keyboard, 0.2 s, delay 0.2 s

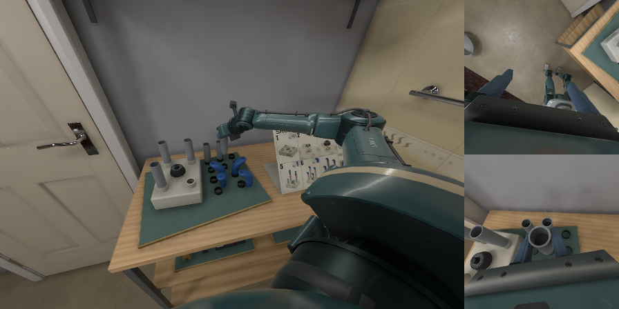R -39 336 621, -41 64 65, 85 0 53, 34. L -510 54 7, 0 100 0, 75 0 66, 110. Base. Head -41 36. Camera 550, 0 58 81, 100 0 0

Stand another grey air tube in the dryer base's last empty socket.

R> a27 r7 s39 q1 x6
